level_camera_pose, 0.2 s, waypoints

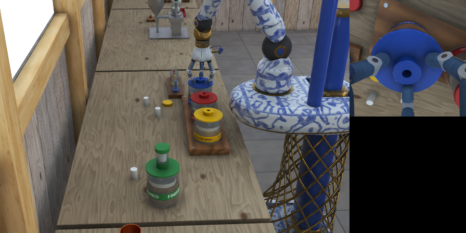R 115 819 1891, -1 100 1, -10 1 -100, 54, tips 0 -36 146, 30 17 146, -30 18 146. Base. Camera 1749, 0 47 88, 100 0 0
R529705723499600501490501400054t500500500i500500500m500500500 B500500500

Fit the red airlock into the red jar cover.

R529704723499600501490501400055i501501500
